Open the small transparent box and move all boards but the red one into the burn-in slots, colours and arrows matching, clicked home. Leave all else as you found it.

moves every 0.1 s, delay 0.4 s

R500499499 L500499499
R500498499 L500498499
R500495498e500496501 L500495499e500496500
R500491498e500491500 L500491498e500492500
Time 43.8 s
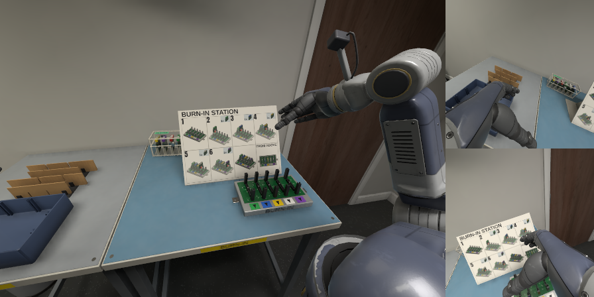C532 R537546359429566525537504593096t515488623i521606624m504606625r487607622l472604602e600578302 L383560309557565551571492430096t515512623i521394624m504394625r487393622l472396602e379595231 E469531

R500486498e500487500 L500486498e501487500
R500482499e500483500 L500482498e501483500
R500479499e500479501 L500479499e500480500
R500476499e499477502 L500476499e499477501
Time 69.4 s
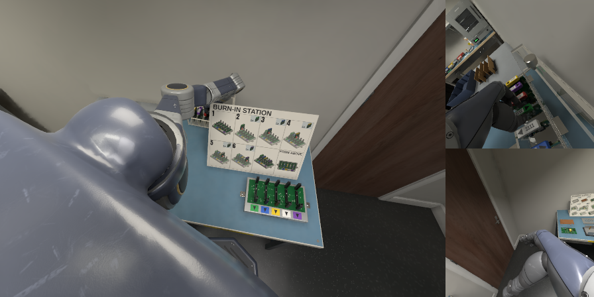C556 R636536223507567574599504487096t515488623i521606624m504606625r487607622l472604602e596568148 L482661414501600504597500476002t515466624i516442626m506456570r490460561l479460555e464585346 E545556

L499469500
L499459499e489480505
L499452498500502500500t502486496m500500497r499499499l500499499e486475505
L500449497500505500500e483474503
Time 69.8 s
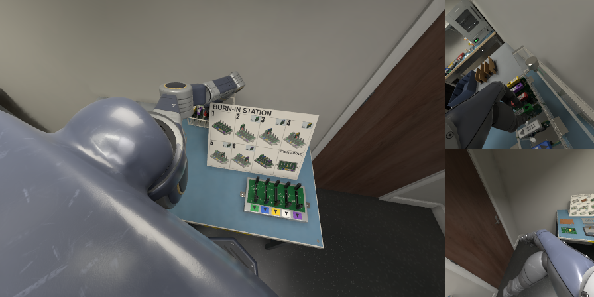C556 R636536223507567574599504487096t515488623i521606624m504606625r487607622l472604602e595568148 L482657414501600504597500476002t515466624i516442626m506456567r491460558l479460553e462584346 E545556

L501447495499511500500e481474502
L502447493499516500500m500499499r500498499l500499499e479473500
L503448490499520500500e476472497
L505450485499522500500
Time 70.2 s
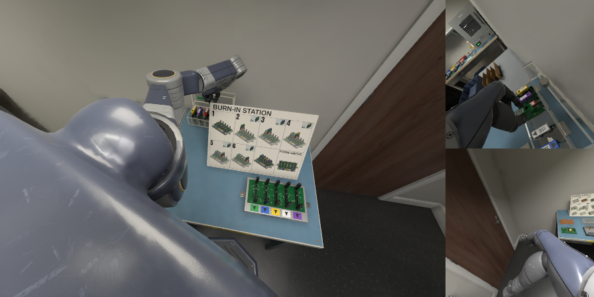C556 R636536223507567574599504487096t515488623i521606624m504606625r487607622l472604602e595568148 L483637414501600504596500472002t515466625i516442626m507456563r490458557l479459551e455574348 E545556

L508452480500523500500
L511454476500525500500
L513458471499527501500e477477489
L515462467499529501500e478479488
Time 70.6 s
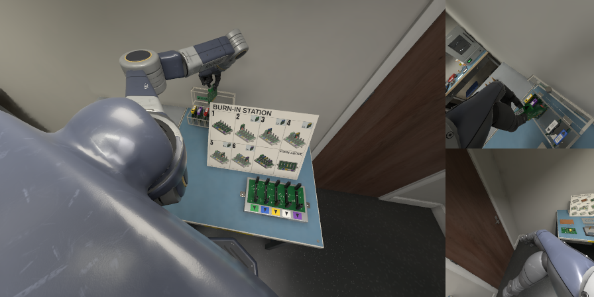C556 R636536223507567574599504487096t515488623i521606624m504606625r487607622l472604602e596568148 L485614409502600502584500446002t515465625i516442626m507455562r490457556l478458550e444561346 E545556

L517468462499530500500e480486488
L518474458499530500500e481491488
L519479456499531500500e484494489
L521485455499532500500e486497490
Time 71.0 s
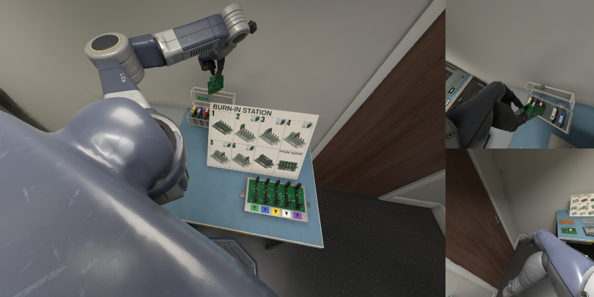C556 R636536223507567574599504487096t515488623i521606624m504606625r487607622l472604602e596568148 L491596397501600502555501417002t515465625i516442626m507455562r490457556l478458550e433552341 E545556

L521490454499533500500e488500491
L521493454499533500500
L521497454499532500500
L521500454499532499500
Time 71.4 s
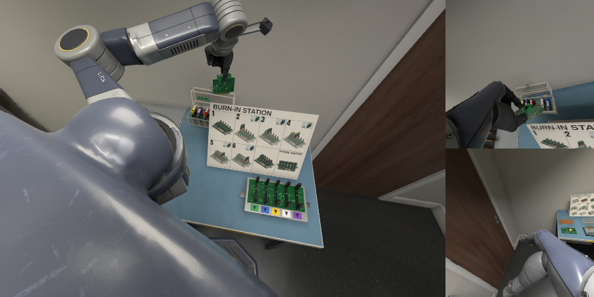C556 R636536223507567574599504487096t515488623i521606624m504606625r487607622l472604602e596568148 L498587381501600501517501401002t515465625i516442626m507455562r490457556l478458550e427549337 E545556

L522503454499532498500e496515499
L522506453499532498500e501515501
L521510453499532499500e505518504
L521514454498532499500e507522506
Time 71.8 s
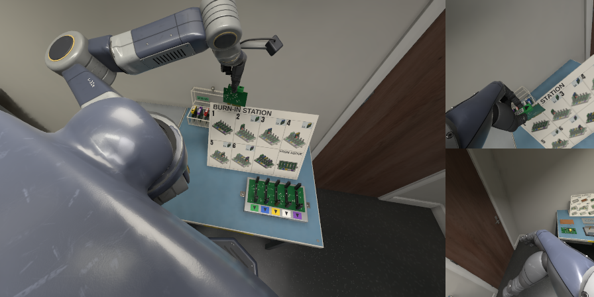C556 R636536223507567574599504487096t515488623i521606624m504606625r487607622l472604602e596568149 L509585358500600500462500408002t515465625i516442626m507455562r490457556l478458550e422553334 E545556

L521520456498531499500e509524507
L519526459498530499500e512526506
L517532462499528499500e510526504
L514537466499526499500
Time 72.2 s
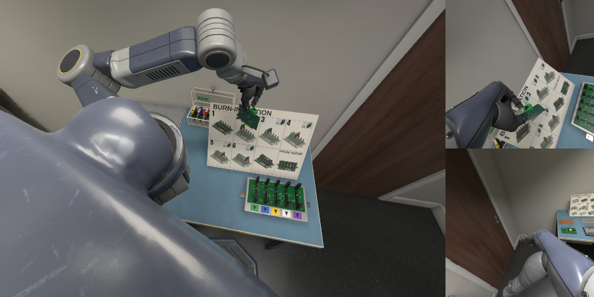C556 R636536223507567574599504487096t515488623i521606624m504606625r487607622l472604602e596568149 L519589338501600499423500437002t515465625i516442626m507455562r490457556l478458550e424560336 E545556

L512541472499525499500
L510545477499523500500
L507548482499521500500
L505549487499519499500e500525491
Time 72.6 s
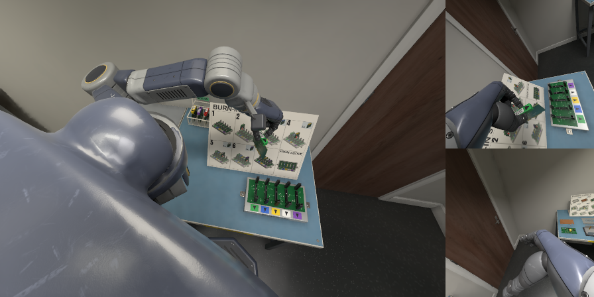C556 R636536223507567574599504487096t515488623i521606624m504606625r487607622l472604602e596568149 L527603321500600498403500475002t515465625i516442626m507455562r490457556l478458550e428572338 E545556

L502545492500514499500e499518492
L500540495500509500500
L500532497500505500500
L500526499
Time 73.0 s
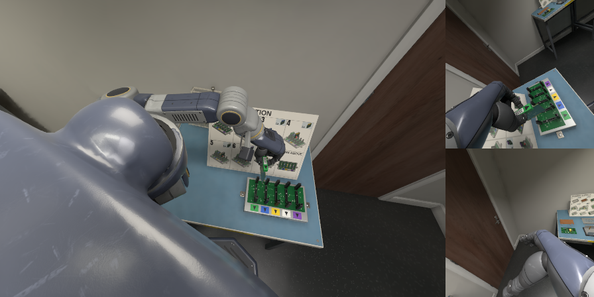C556 R636536223507567574599504487096t515488623i521606624m504606625r487607622l472604602e596568149 L531624313500600496400500508002t515465625i516442626m507455562r490457556l478458550e430584335 E545556

L499520500
L499515500
L498508500
hold
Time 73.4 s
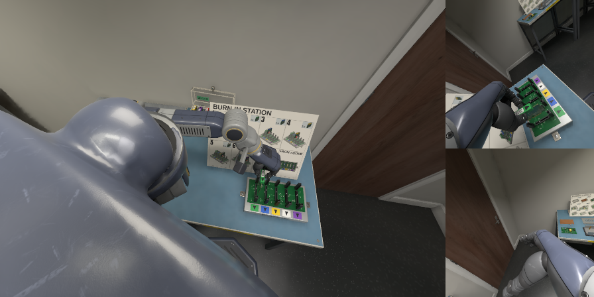C556 R636536223507567574599504487096t515488623i521606624m504606625r487607622l472604602e596568149 L532639311499600496401500517002t515465625i516442626m507455562r490457556l478458550e430590332 E545556

hold
hold
L500500500500499500500
L500502500499498500500
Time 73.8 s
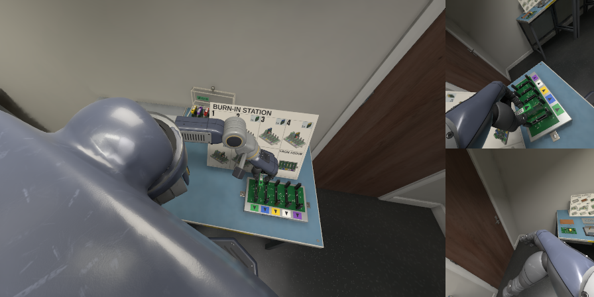C556 R636536223507567574599504487096t515488623i521606624m504606625r487607622l472604602e596568149 L531643312499600496401500517002t515465625i516442626m507455562r490457556l478458550e430592331 E545556

L499503500499498501500
L499504500
L499505499
L499506499
L499505500
L499505500
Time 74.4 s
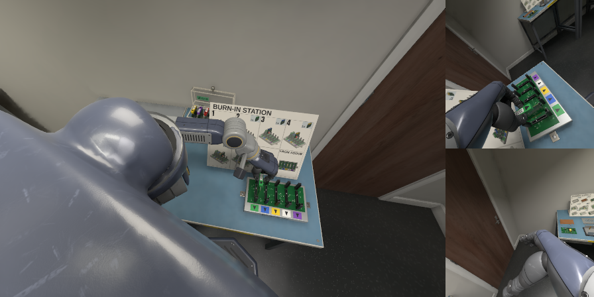C556 R636536223507567574599504487096t515488623i521606624m504606625r487607622l472604602e596568149 L532644312498600495401499515002t515465625i516442626m507455562r490457556l478458550e430593331 E545556

L499505500
L499505500
L499505499
L499505499
